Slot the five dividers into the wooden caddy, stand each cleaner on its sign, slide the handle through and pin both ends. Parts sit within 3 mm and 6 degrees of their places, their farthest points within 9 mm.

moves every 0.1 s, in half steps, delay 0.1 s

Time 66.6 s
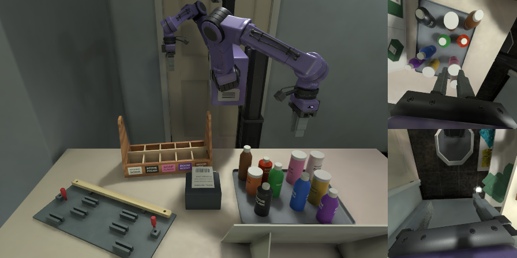C530 R468588584500600500512500401094e507520657 L584601422500600500496500600025e521520471

hold
hold
hold
hold
R501496502 L500496500
R500486500e500486500 L500484500e503482503
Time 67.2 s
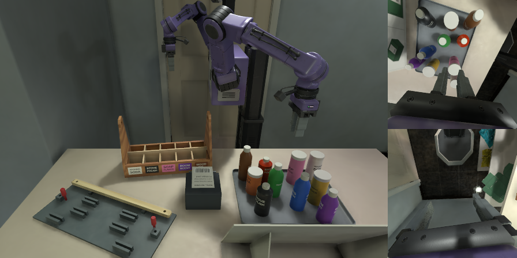C530 R468588584500600500512500401094e507520657 L584601422500600500496500600025e521520471

R500468500e500470500 L500468500e503466503
R500452500e500454500 L500452500e503450503
R501438502e504444499 L500438500e501444504
R500434500e504442499 L500434500e501442504
R500436500e504442499 L500436500e501442502
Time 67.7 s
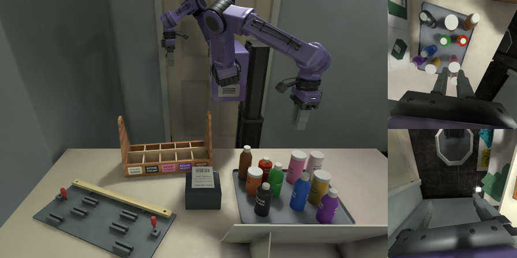C530 R468578584500600500512500401094e507511657 L583591422500600500496500600025e521511472

R500442500e500444500 L500442500e500444500
R500444500e500444500 L500444500e500444500
R500444500e500444500 L500444500e500444500
R500446500e500444500 L502446501e500444500
R500446500e500444500 L502446501e500444500
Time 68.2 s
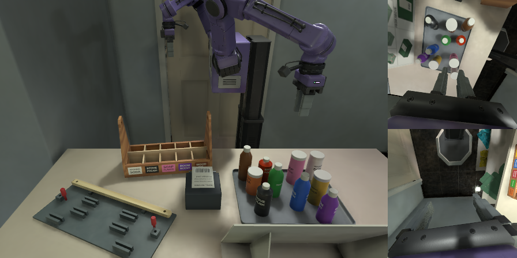C530 R468567584500600500512500401094e508500657 L583580422500600500496500600025e521500473

R500446500e498444501 L502446501e499444498
R500446500e498444501 L500446500e499444498
R500452500e496444501 L500452500e499444496
R500466500e496456501 L500464500e501456496
hold
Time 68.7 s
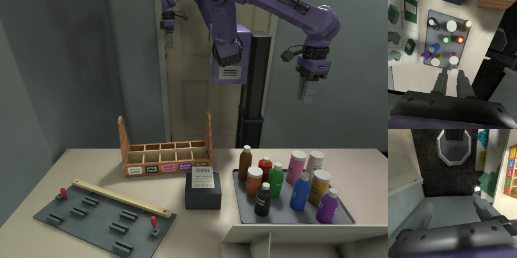C530 R468557584500600500512500401094e507489657 L584570422500600500496500600025e521489472

hold
L498498501
hold
hold
hold
